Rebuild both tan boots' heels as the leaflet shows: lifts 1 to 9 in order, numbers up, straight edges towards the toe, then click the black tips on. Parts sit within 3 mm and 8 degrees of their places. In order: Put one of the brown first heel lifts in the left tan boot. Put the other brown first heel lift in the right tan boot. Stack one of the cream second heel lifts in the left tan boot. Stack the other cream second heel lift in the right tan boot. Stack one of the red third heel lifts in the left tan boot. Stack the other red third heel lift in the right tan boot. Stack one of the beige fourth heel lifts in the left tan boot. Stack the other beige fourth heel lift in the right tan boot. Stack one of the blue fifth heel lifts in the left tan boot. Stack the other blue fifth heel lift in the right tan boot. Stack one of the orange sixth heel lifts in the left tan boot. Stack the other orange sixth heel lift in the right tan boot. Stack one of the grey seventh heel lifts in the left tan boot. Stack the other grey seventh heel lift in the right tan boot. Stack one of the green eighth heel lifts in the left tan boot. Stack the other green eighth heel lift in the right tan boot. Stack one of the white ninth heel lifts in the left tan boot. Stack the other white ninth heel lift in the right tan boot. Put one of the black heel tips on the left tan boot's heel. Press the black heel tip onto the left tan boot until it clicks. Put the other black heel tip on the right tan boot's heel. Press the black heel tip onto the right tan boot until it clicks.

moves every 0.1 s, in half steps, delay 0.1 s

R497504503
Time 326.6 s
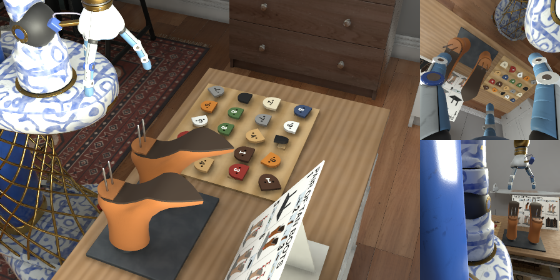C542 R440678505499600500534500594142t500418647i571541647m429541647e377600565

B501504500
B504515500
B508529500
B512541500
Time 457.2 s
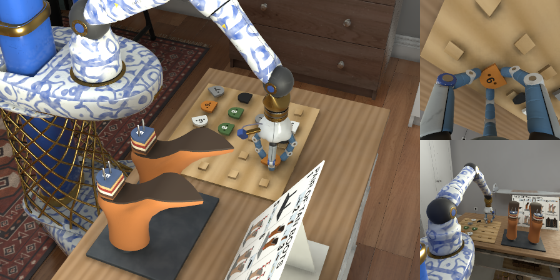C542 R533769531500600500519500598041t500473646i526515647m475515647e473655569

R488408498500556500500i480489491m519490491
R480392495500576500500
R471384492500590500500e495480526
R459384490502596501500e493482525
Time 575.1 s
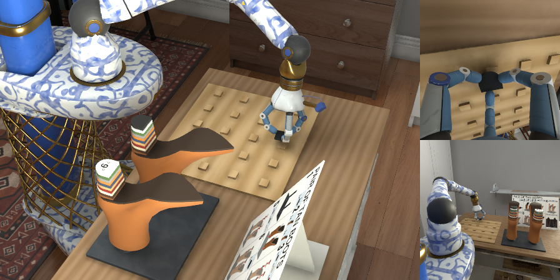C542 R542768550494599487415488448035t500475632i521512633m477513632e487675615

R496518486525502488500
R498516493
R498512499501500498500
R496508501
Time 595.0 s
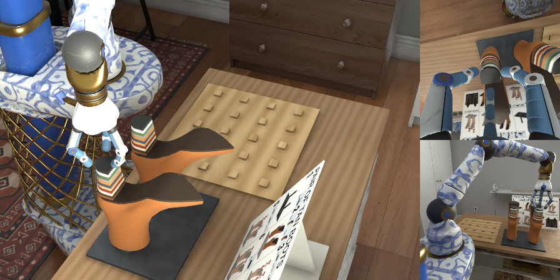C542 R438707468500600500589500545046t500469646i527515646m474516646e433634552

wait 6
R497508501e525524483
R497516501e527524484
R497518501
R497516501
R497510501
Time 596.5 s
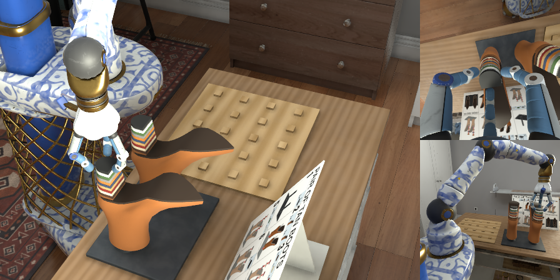C542 R438710468500600500589500545045t500469646i527515646m474515646e435635551

R497504501i497498500
Rt500504500i496498500m504498500
Rt500504500m499500500
Rt500499500i496498500
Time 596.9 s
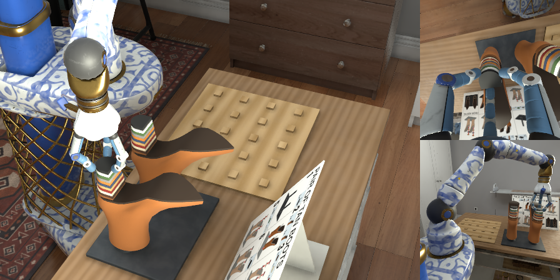C542 R438710468500600500589500545038t500473646i523513647m475515647e435635551

R497500501t500502499i496498499m505496498
R497498501t500508497i490494496m513492495
Rt500511496i488493494m514491494
hold
Rt500511496i486492494m514491494
Rt500513495i485491493m516490493
Rt500510496i488493494m513492494
R496502501t500503499i496498499m504497499
R496504501t500499500i501500500m499500500
Rt500498500i501501500m499500500
Rt500498500i501501500m498500500
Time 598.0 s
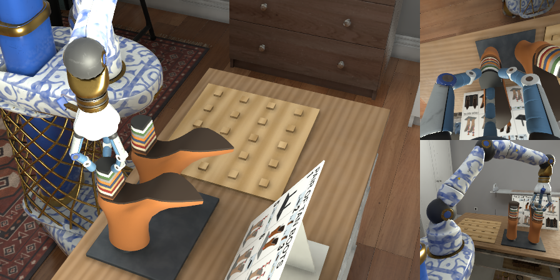C542 R438710468500600499589500545038t500473646i523513646m476515647e435635551

Rt500497500i502501500m498501500
R497498503t500494500i506503500m495502500
R497480503t500489500i511506500m490505500
R497456503t500485500i514508500m487507500
R496428505t500483501i516509500m485509500
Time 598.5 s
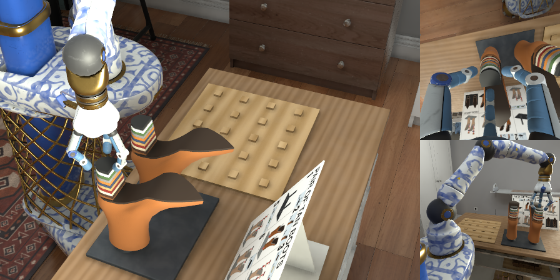C542 R438707468500600499589500545056t500464646i531518647m469518647e434635552

R494406511t500482501i516509500m484509500
R491392525t500482500i516510500m484509500
R486392540t500482500i516509500m484509500
R483410555t500482500i516509500m484509500
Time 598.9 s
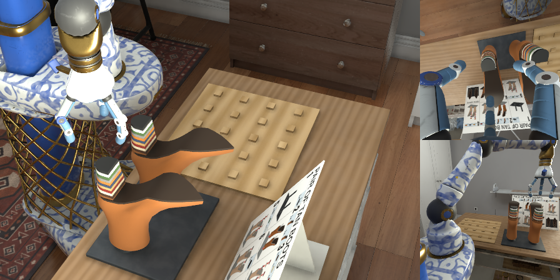C542 R437684472500600499589501545107t500438647i553530647m447531647e430630556

R481434561503500499500t500481500i516509500m484509500
R483458554t500486499i513508499m487507499
R487478538t500492499
R493492521t500498500i503502500
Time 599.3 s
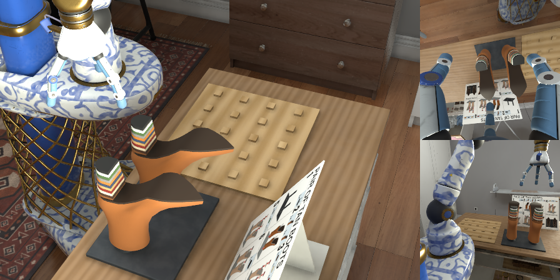C542 R435673482500600499589500545142t500419647i570540647m431540647e426625564

Rm499501500
hold
hold
hold
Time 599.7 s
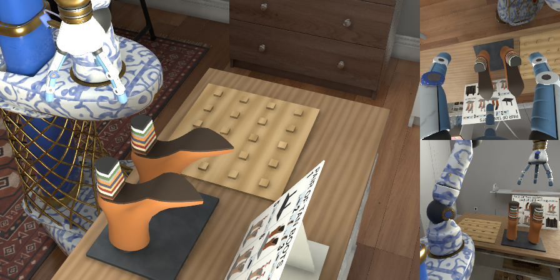C542 R434672484500600500589500545142t500418647i571541647m429541646e425623567

R497502501
hold
hold
hold
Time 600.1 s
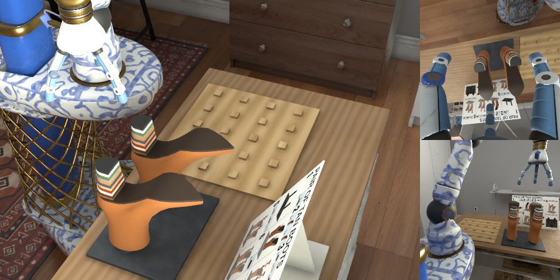C542 R434672484500600500589500545142t500418647i571541647m429541646e426623567

hold
hold
hold
hold
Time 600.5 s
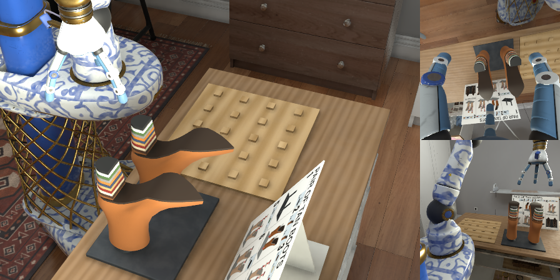C542 R434672484500600500589500545142t500418647i571541647m429541646e426623567

done
